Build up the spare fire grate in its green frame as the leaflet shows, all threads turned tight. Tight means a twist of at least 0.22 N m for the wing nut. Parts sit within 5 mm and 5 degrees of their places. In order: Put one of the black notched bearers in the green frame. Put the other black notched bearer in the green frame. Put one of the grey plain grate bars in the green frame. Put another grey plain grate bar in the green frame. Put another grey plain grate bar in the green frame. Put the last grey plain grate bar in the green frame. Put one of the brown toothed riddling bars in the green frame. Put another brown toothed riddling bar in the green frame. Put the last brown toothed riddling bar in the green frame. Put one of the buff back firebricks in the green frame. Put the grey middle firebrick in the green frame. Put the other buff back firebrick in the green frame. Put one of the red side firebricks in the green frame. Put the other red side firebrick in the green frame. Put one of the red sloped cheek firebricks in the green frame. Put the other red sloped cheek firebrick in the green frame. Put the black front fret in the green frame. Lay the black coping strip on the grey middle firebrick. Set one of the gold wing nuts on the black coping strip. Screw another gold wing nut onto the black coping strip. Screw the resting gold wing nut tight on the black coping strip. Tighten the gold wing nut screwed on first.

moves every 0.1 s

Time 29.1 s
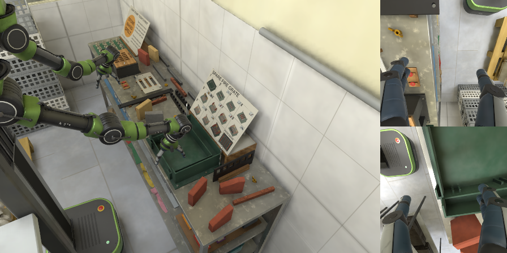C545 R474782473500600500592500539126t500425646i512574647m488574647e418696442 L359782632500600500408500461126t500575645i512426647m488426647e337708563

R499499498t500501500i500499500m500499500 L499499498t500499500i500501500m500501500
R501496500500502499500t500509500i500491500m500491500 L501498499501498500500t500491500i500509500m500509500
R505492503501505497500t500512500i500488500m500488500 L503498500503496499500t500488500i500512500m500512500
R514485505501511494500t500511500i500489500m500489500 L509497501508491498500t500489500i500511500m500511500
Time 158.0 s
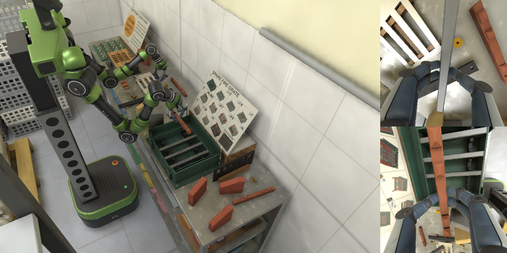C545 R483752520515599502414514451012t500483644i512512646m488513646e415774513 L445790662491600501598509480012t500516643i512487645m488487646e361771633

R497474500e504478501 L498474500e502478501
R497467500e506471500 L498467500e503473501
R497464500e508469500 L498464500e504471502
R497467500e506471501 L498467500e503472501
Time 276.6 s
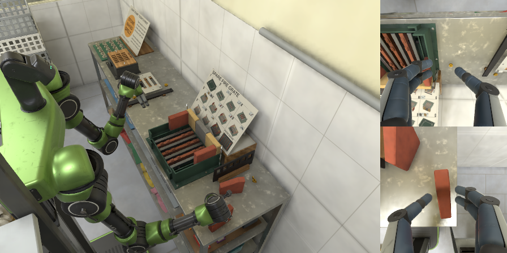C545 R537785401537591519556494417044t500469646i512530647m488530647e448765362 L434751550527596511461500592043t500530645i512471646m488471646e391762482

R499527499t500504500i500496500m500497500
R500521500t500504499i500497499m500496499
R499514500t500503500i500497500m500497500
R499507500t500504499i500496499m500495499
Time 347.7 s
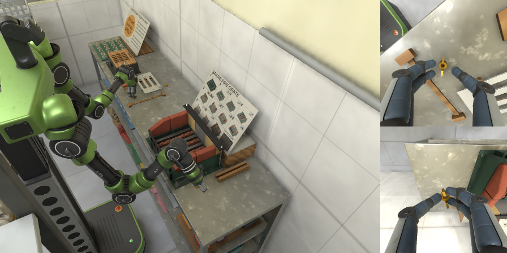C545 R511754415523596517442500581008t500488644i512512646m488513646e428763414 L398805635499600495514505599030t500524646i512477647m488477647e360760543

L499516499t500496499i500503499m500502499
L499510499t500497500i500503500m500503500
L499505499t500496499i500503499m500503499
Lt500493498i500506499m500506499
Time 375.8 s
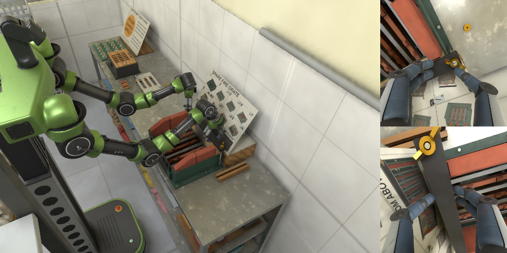C545 R532772501495600497406495467039t500473645i512527647m488531647e450742449 L498766561500600500508500600040t500529646i512472646m488473646e414733524

Rt500497500i500503500m500501500
Rt500497500m500499500
Rt500494500i500504500m500501500
Ri500504500
hold
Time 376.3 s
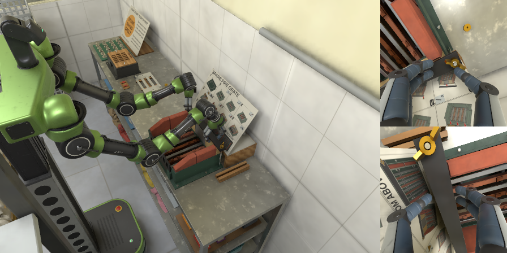C545 R532772501495600497406495467047t500468645i512531647m488532647e450742449 L498766561500600500508500600040t500529645i512472646m488473646e414733524

hold
R498498500
R498494500
R498488500 Lt500500501
R499479499t500503500i500497500m500497500
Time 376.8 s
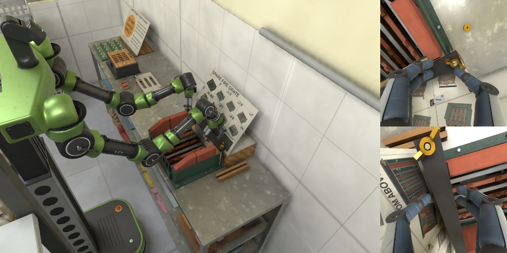C545 R532770501495600497406495467049t500466645i512533647m488532647e450742449 L498766561500600500508500600040t500529645i512472646m488473646e414733524

R499473499500501500500
R502471494500508500500t500504500
R505473488500519500500t500510498i500492498m500492498
R510478478500534500500t500504500i500495500m500495500 Lt500501500
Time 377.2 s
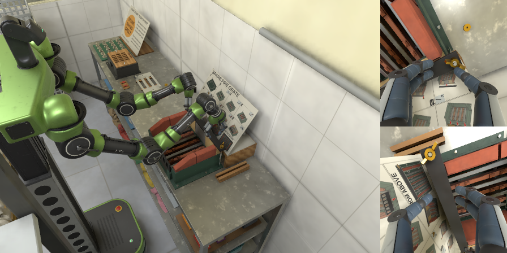C545 R532762500495600497404495472043t500470645i512530647m488530647e453739451 L498766561500600500508500600040t500529646i512472646m488473646e414733524

R514483471501547500500t500504500i500496500m500496500
R517489465501556499500t500501501i500497501m500497501
R517495465500557499500t500503500i500498500m500498500
R514502470500544499500t500501500i500498500m500498500
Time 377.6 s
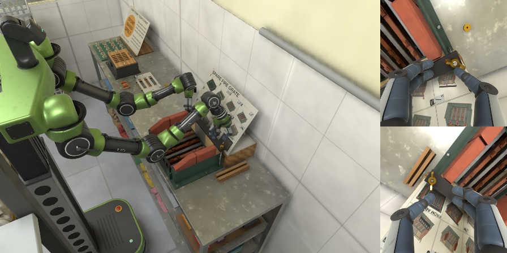C545 R538757489495600502406495534032t500475645i512524646m488524646e457735451 L498766561500600500508500600040t500529646i512472646m488473646e414733524

R510508478499527500500t500504499i500496499m500496499
R505513487499512500500t500499500i500501500m500501500
R502515494t500503499i500497499m500497499
R499517498t500499501i500501501m500501501 Lt500500499
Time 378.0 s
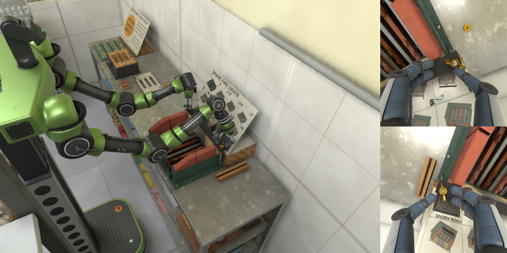C545 R541761483496600503417495556029t500477644i512523646m488523646e459734449 L498766561500600500508500600040t500529646i512472646m488473646e414733524

R498516500t500499501
R498513500i500501501
R498509500t500503500i500496500m500497500
R499505500t500504499i500496499m500496499
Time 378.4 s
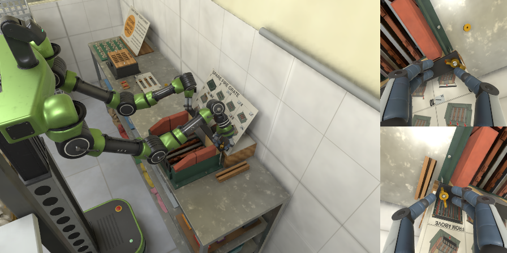C545 R541766483496600502417495556030t500476645i512523647m488523647e458735449 L498766561500600500508500600040t500529645i512472646m488473646e414733524

Rt500503500i500497500m500497500
Rt500504499i500497499m500496499
R498499500t500508497i500493498m500493498 Lt500500501
Rt500503500i500496500m500496500
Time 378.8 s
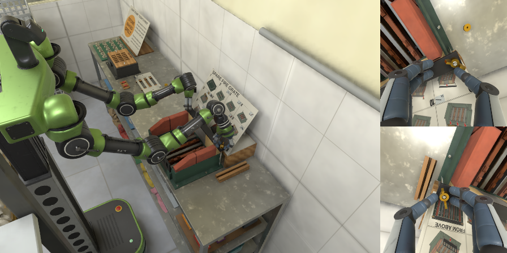C545 R542767483496600502417495556019t500482644i512518646m488518646e458736449 L498766561500600500508500600040t500529645i512472646m488473646e414733524

Rt500502502i500497501m500497501
Rt500495502i500498501m500498501
Ri500496501m500496501
Ri500495500m500495500
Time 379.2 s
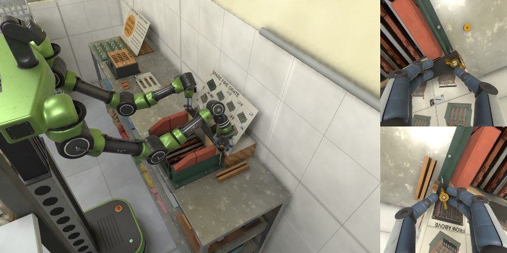C545 R541767483496600502417495556017t500480645i512514647m488513647e458736449 L498766561500600500508500600040t500529646i512472646m488473646e414733524

Ri500495500m500495500
Ri500494500m500495500
Ri500499500m500495500
Rt500507498i500495498m500495498
Rt500515494i500489494m500489494
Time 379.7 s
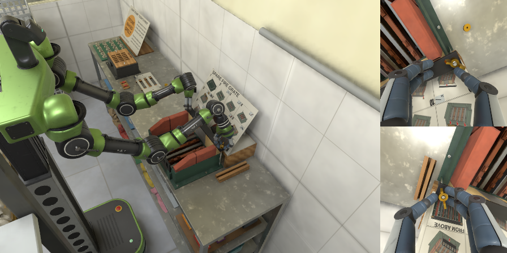C545 R541767483496600502417495556011t500482645i512510647m488509647e458736449 L498766561500600500508500600039t500529646i512472646m488473646e414733524

Rt500522490i500483491m500484491
Rt500518492i500484492
Ri500484493m500484493
Rm500484492
Lt500501499
Ri500485493
hold
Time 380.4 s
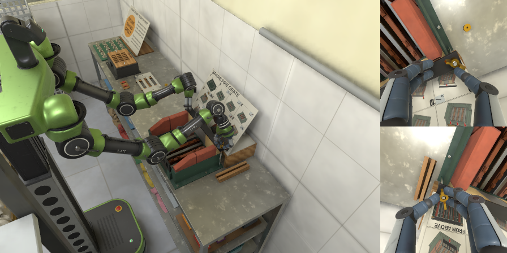C545 R541767483496600502417495555006t500485643i512508646m488508646e458736448 L498766561500600500508500600040t500529645i512472646m488473646e414733524

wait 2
R498499500500501500500
R498500500500504500500
R497500500500512500500 Lt500500501
R497500500500519500500t500511496i500490496m500488495
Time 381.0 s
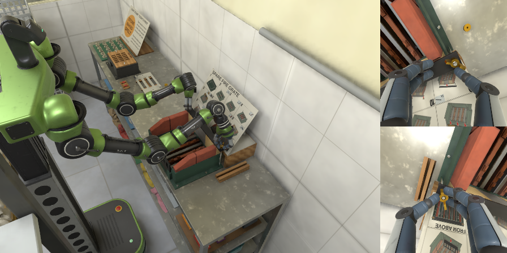C545 R541767483496600503420495559006t500485643i512507645m488508646e458735449 L498766561500600500508500600040t500529645i512472646m488473646e414733524

R498500500500526500500i500491496
R498500500500529500500t500511496
R498500500500530500500
R498500500500526500500t500513495i500490496m500487494
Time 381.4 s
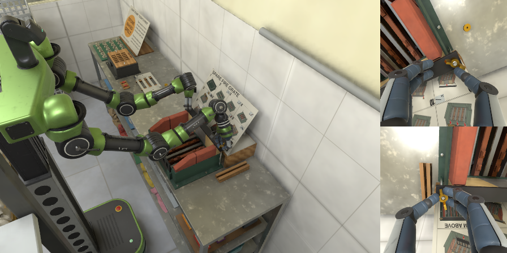C545 R541767483497600505443495582006t500484644i512507645m488508646e461731451 L498766561500600500508500600040t500529646i512472646m488473646e414733524

R498500500500518500500t500516494i500489495m500485493
Rt500514495i500490496m500487494
Rt500515494i500489495m500485493
Rt500517492i500487494m500483492
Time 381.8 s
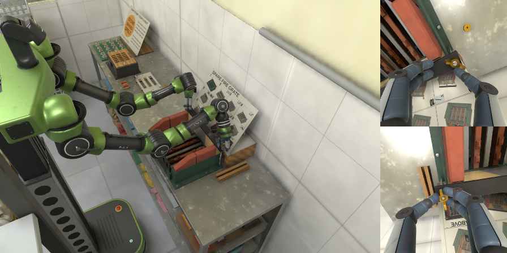C545 R541767483498600505456495590006t500484644i512507645m488508646e462729452 L498766561500600500508500600040t500529646i512472646m488473646e414733524

hold
Rt500514494i500490495m500487494
R499498499t500504499i500497499m500496499
R499496498t500499500i500501500m500501500
R498495498t500498500i500502500m500502500
R497495499t500497500i500503500m500503500
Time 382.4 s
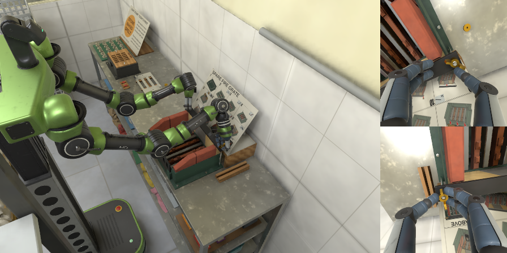C545 R541767483497600505456494590009t500483644i512509646m488510647e462729452 L498766561500600500508500600040t500529646i512472646m488473646e414733524

R493493500500498499500t500496500i500503499m500504499
R489493500499495499500t500487501i500519500m500515499
R484494502499492499500m500519499
R480496506499491499500t500493501i500514501m500514500
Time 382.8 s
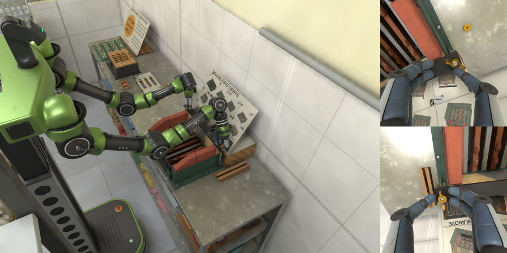C545 R538765483498600504452495588032t500473645i512522646m488522646e460732451 L498766561500600500508500600040t500529646i512472646m488473646e414733524

R479498513499491499500m500506501
R481498520498492499500
R489499525498492499500i500501500 Lt500500499
R498499527498492499500
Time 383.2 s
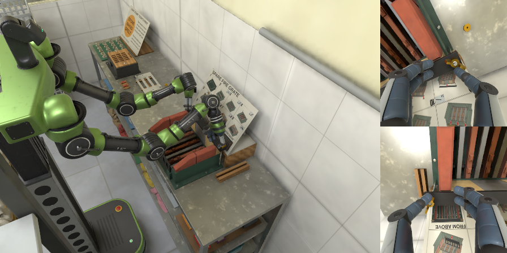C545 R533765488499600502443498582042t500469645i512527647m488528647e455735454 L498766561500600500508500600040t500529646i512472646m488473646e414733524

R509499521499491499500t500503500
R518499514500491499500
R522500501499491499500
R521500490499492499500
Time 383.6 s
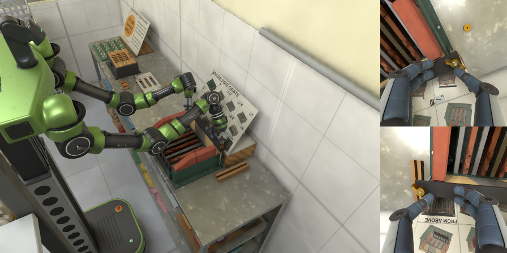C545 R537765494499600501435499576038t500473645i512528647m488528647e458730457 L497766561500600500508500600039t500528645i512472646m488473646e414733524

R514500480 Lt500501501
R505500475t500497501 Lt500502501
R494500475
R485500478t500496501 Lt500502501
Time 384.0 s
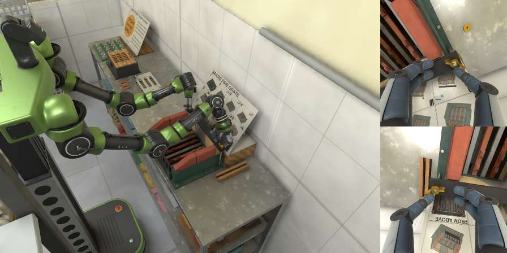C545 R541765488500600500432500573038t500473645i512528647m488528647e459732453 L498766562500600500508500600039t500528645i512472646m488473646e414733525

R477500488
R473500497t500498500
R476499510
R481499519
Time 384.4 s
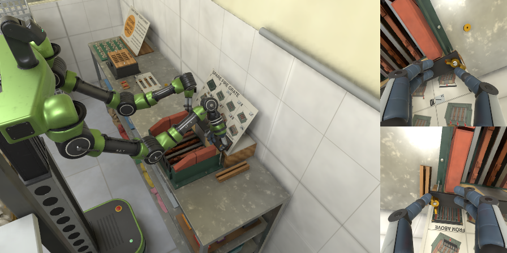C545 R534765484501600500432500573043t500468646i512528647m488528647e453738451 L498766561500600500508500600040t500530646i512472646m488473646e414733524

R492499524t500502499
R502499525t500504499
R513499520t500505499
R521499514501499500500
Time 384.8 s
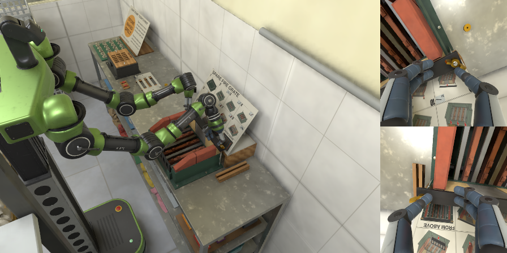C545 R533765492500600500432500574041t500470645i512528647m488528647e454735455 L497766561500600500508500600041t500530646i512472646m488473646e414733524

R524499502 Lt500499499
R523500491
R516500481
R507500476
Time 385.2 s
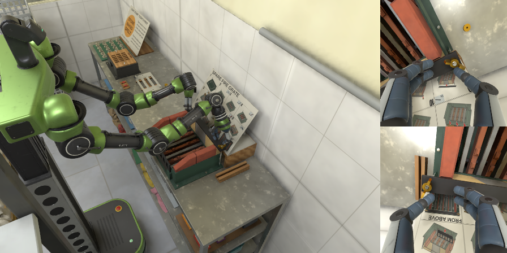C545 R540765491500600500432500573037t500474645i512528647m488528647e459729455 L498766562500600500508500600039t500528645i512472646m488473646e414733525

R494499475t500497501
R484499478t500496501
R476499487
R473500497t500497500 Lt500501501
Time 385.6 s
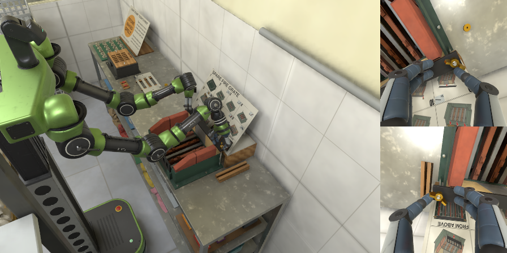C545 R538765484500600501432500573041t500470646i512528647m488528647e456736451 L498766562500600500508500600039t500529645i512472646m488473646e414733525

R476499510 Lt500501501
R482499519t500501500
R492499524t500503500
R502500525t500504500
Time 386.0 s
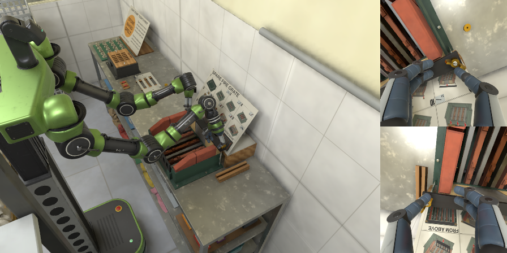C545 R532765487500600500432500573045t500466646i512528647m488528647e453738452 L498766561500600500508500600040t500530646i512472646m488473646e414733524

R512500521t500506499
R521499515t500505499
R525500502 L500500498
R523499491 L501499495
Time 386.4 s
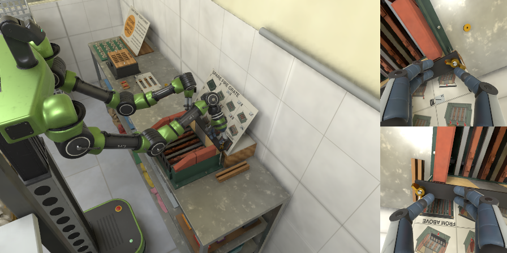C545 R537766494500600500432500573037t500474645i512528647m488528647e457731456 L497766561500600500508500600040t500529646i512472646m488473646e415733524

R515500481 L500499489
R506499475t500497501 L499499484
R494500474t500496501 L494499482
R485499477t500495501 L489499484
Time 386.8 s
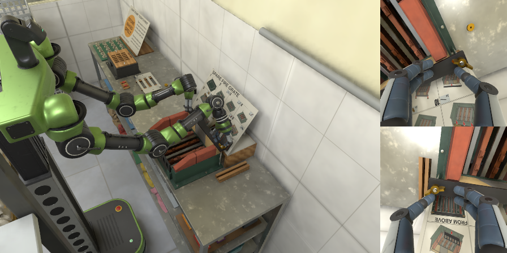C545 R541766487500600500432500573037t500474645i512528647m488528647e458732453 L498766557500600500507500600040t500530646i512472646m488473646e414734522

R477500487 L484499488
R474499497t500497501 L481499494
R476500510 L480499500
R481499519t500501500 L480499505t500499499
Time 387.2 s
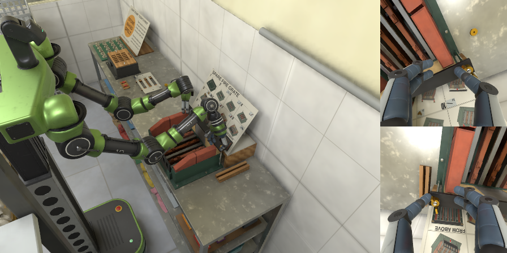C545 R534766484500600501432500573044t500467646i512528647m488528647e453738451 L493766554501600500508500600040t500530646i512472646m488473646e410739521

R491500525t500503499 L483499511
R502499526t500504499 L486500515
R513499521t500506499 L492500518
R522499515 L497500519
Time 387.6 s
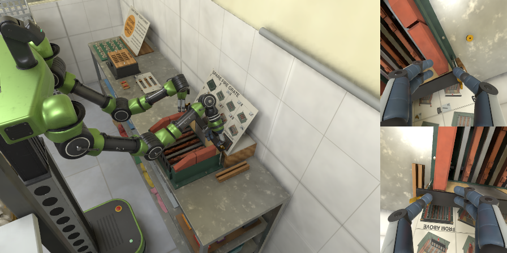C545 R532766492500600500432500573041t500470646i512528647m488528647e454735455 L488766558500600500508500600037t500527645i512472646m488473646e407741522

R525500503 L504500519t500503501
R523500492 L509500516
R515500481 L513500511t500504501
R505500475t500497500 L515499506
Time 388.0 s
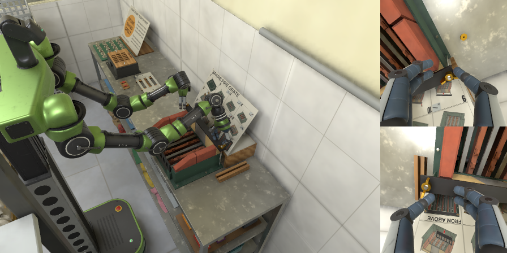C545 R540766493500600500432500573037t500474645i512528647m488528647e459730455 L489766564500600500507500600038t500528645i512472646m488473646e409739525

R492499476 L514498500t500503501
R483499480t500496501 L511498496
R483499488t500496501
R488500494 L502499497
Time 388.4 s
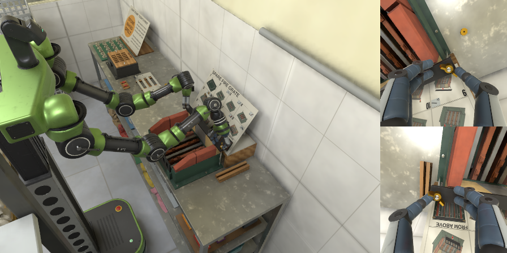C545 R538766485500600501431500573040t500470645i512528647m488528647e456736451 L494766564500600500507500600041t500531646i512472646m488473646e412735525

hold
Lt500499499
Lt500498499
Rt500502499 Lt500497499
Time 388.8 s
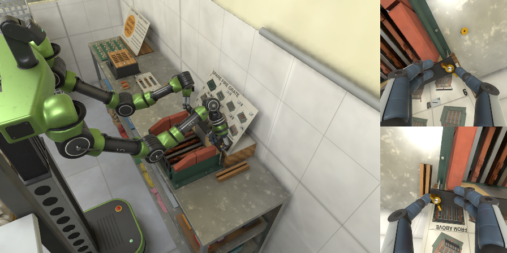C545 R536766484500600500432500573043t500468646i512528647m488528647e455736451 L495766564500600500507500600042t500532646i512472646m488473646e413735525

Rt500503499
Rt500504499
Lt500497499
R497499500t500504500 L499499499t500496499
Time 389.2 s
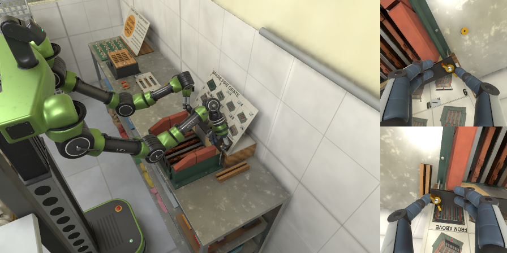C545 R536766484500600500432500573042t500469645i512528647m488528647e455736451 L495766564500600500507500600042t500531646i512472646m488473646e412735525

R493500500t500505500 L500499500
R492500502500506500500 L502500498t500496500
R493500507500520500500t500505499 L505499495
R494500510500527500500 L506499491500502500500
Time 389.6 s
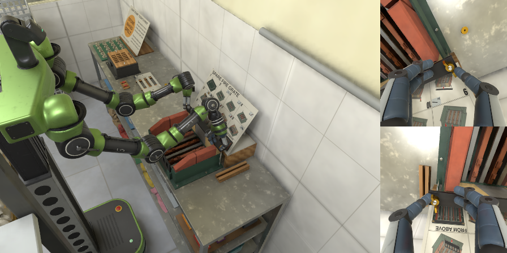C545 R535766485500600500437500578041t500470646i512528647m488528647e455736452 L495766563500600500507500600040t500529646i512472646m488473646e413735525

R495499511500521500500 L504499489500507500500
R494499510t500506499 L500499488500515500500
R493499509500500500500 L494499488500528500500t500495499
R494499508500497500500t500509499 L490499489500535499500
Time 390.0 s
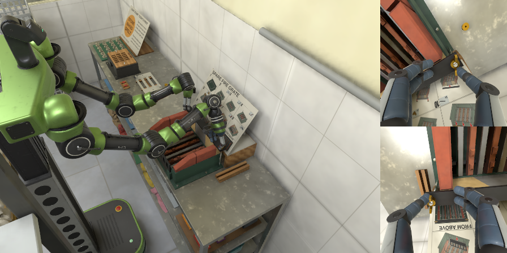C545 R534766488500600500452500588046t500465646i512528647m488528647e457733454 L496766561500600500522500598044t500533646i512472646m488473646e412737524

R495500507t500512498 L489500491500535499500t500491498
Rt500514498 L490500493499527500500t500489498
Rt500516497 L493500495499516500500t500487498
Rt500516497 L496500496t500486497
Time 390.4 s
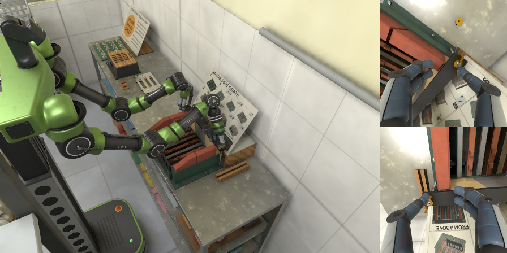C545 R534766489500600499450501587046t500465646i512528647m488528647e456733455 L493766559500600500553500585046t500536646i512472646m488473646e406742524

Rt500517496 Lt500485497
Rt500518496 Lt500483497
Rt500519496 L498500496500501500500
Lt500482496
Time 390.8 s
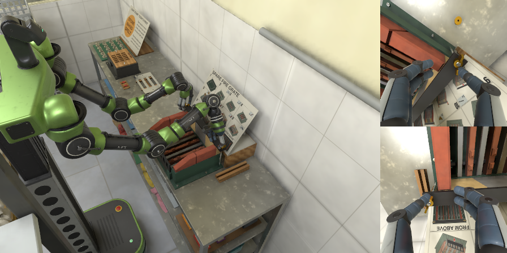C545 R534767488500600499450501587044t500467646i512528647m488528647e456733455 L493766559500600500554500584045t500535646i512472646m488473646e405743524

R496499504t500519496 Lt500481496
Rt500519496 Lt500480495
R496499506501498500500 L494499495499508500500t500480495
R495499508501495500500t500519495 L490499493499520501500t500480495
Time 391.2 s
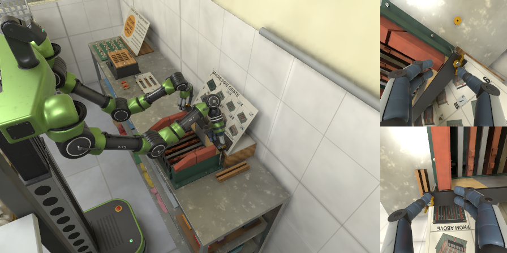C545 R534767488500600499450501587042t500469646i512528647m488528647e456733455 L493766559501600501555499583044t500533646i512472646m488473646e405743524

R495499511501494500500t500519495 L486499493499528501500t500479495
R496499514501494500500t500520495 L484499493499529500500
R498499516 L484500493499525500500t500477494
R500499516501498500500t500521495 L484501494499521500500t500474493
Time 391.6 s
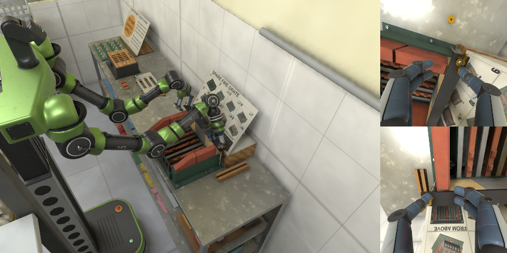C545 R533767489500600499447501585043t500468646i512528647m488528647e456733455 L490766558501600501578499563048t500537647i512472646m488473646e400747525

R502499515t500522494 L486501495499516501500t500471492
R502499514 Lt500469492
Rt500523494 Lt500466491
Lt500465490
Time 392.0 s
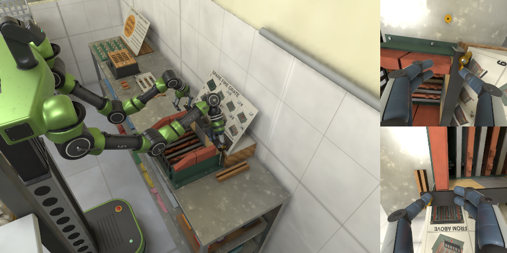C545 R533767490499600498450502586043t500468646i512528647m488528647e457731456 L489766558501600501586499551049t500539647i512472646m488473646e399748525

Rt500524494 Lt500463489
Rt500525493 Lt500462489
Lt500462488
R501499512t500526493
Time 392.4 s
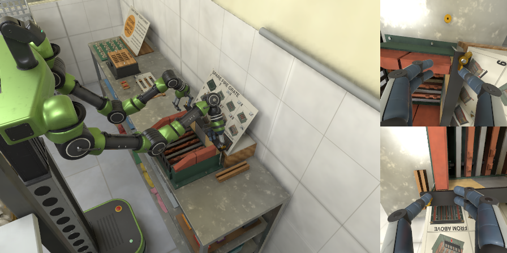C545 R533767490499600497450502587043t500468646i512528647m488528647e457731457 L489766558501600500586499551048t500537647i512472646m488473646e399748525

R500499508
R498498503503495499500t500527492 Lt500463488
R496498499
R494497497t500526492
